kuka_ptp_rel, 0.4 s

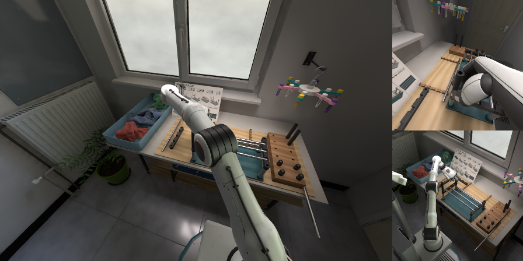R joints -44 48 53 -82 117 107, 681 341 194, 41 -5 -91, -4 -100 4, 12, tips 22 50 176, 34 83 178, 9 83 178, -14 61 79, -31 60 72. Torso joints 458. Base. Camera 20 182 730, 70 21 -68, 29 -96 0

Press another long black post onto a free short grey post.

PTP_REL {A1 0.00, A2 -0.23, A3 -0.85, A4 -0.71, A5 1.16, A6 -1.35}
GRIP(0.0)
